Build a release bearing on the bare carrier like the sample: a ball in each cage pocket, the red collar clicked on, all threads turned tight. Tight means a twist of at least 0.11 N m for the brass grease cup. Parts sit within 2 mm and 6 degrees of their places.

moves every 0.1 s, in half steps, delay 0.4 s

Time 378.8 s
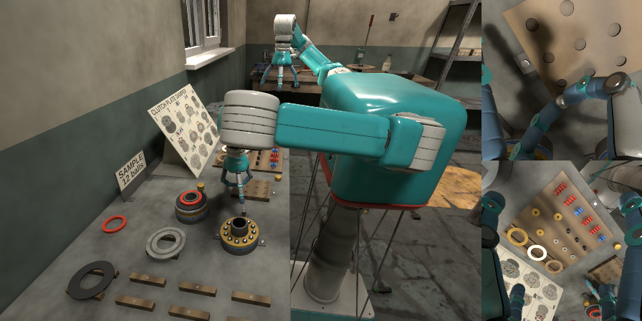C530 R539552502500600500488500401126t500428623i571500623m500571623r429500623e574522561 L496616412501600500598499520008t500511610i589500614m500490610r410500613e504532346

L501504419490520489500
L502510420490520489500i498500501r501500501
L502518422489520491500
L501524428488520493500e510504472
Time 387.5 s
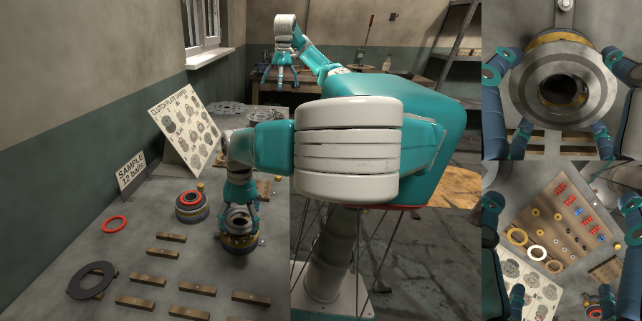C530 R539552501500600500488500401126t500428623i571500623m500571623r429500623e574522561 L499606365500600499578500563094t500555624i553500625m500448625r446500624e525524303

L502512501t500490500i486501500m499515499r516501500
L502506501t500497500i495500500m500505500r505500500
Lt500501500i501500500m500499500r499500500
Lt500502500i502500500m500498500r498500500
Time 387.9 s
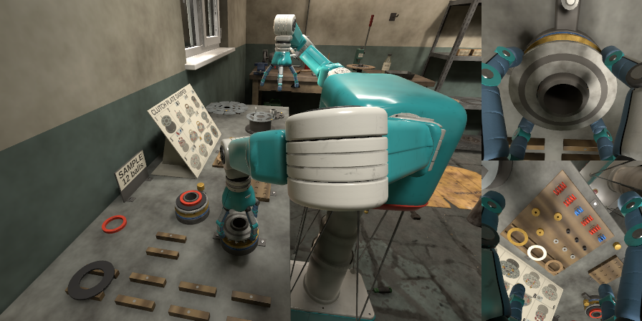C530 R539552501500600500488500401126t500428623i571500623m500571623r429500623e574522561 L498612364500600499578500563094t500555624i553500624m500448625r446500624e524526304

Lt500503500i503500500m500497500r497500500
Lt500504500i504500501m500496501r496500501
Lt500506500i506500500m500494500r494500500
Lt500504499i504500499m500495499r497500499
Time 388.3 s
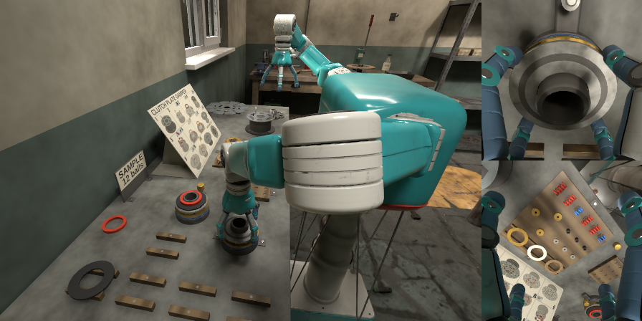C530 R539552501500600500488500401126t500428623i571500623m500571623r429500623e574522561 L498614364500600499578500563097t500556624i555500624m500446625r445500624e523528304

L500494500r498500498
L498474499i501500499m500498499r499500499
L495456498i501500499m500498499
L480452491r499500500
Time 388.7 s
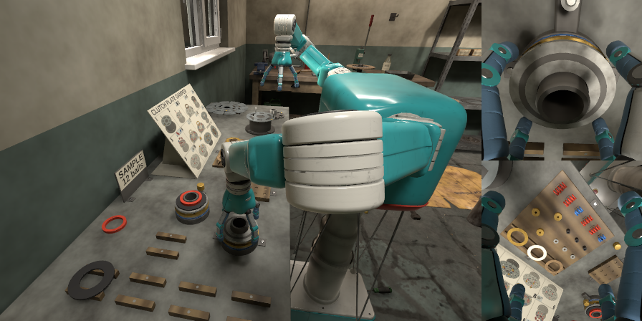C530 R540552502500600500488500401126t500428623i571500623m500571623r429500623e574522561 L498613364500600499578500563107t500562624i560500625m500441625r440500625e523527304

L466460483502500501500
L474476489i501500500
L491490496
hold
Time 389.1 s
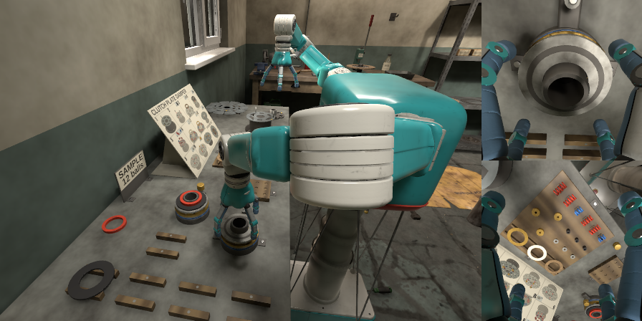C530 R540552502500600500488500401126t500428623i571500623m500571623r429500623e574522561 L497607364500600499578500563111t500562623i561500624m500438624r439500623e524525304

hold
B500500499
B500500491
B500500475
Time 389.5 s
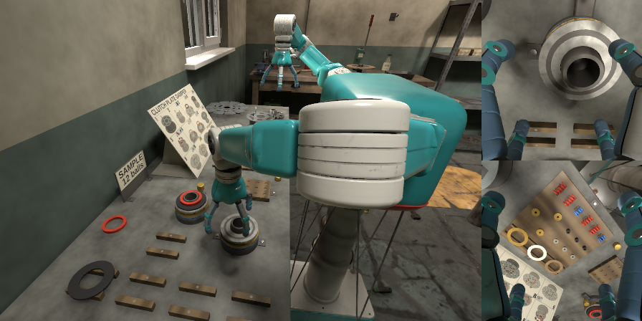C530 R539552501500600500488500401126t500428623i571500623m500571623r429500623e574522561 L493603362500600500578500563111t500562623i562500623m500438623r438500623e526524302

B499500457
R505498502 L501496503 B499499444
B499497437
B499496433
B499494436
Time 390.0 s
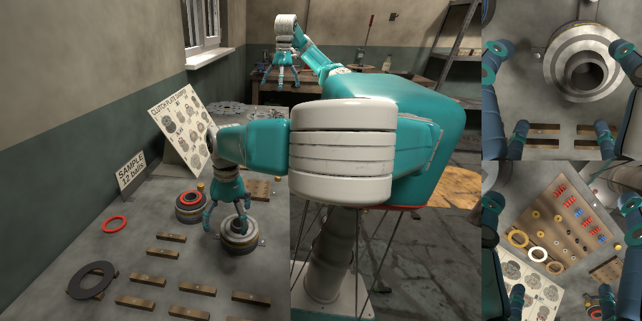C530 R542552503501600500485500401126t500428623i571500623m500571623r429500623e578522561 L491604365500600500579500561111t500563623i562500623m500438623r438500623e523524304

B500492445
B500490459
B500488476
hold
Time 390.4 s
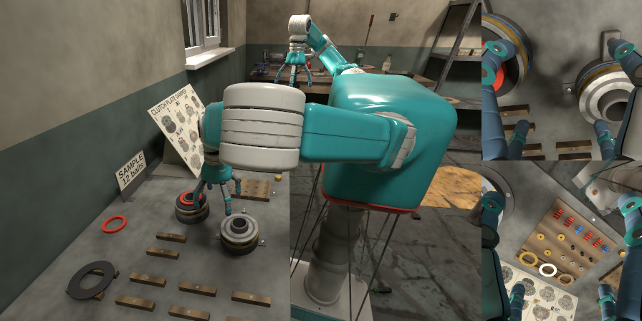C530 R557552510500600500468500405126t500428623i571500623m500571623r429500623e603522561 L483603383500600500589500546111t500563623i562500623m500438623r438500623e503524318

R502496496 L504498495500500500500
L504496495
hold
hold
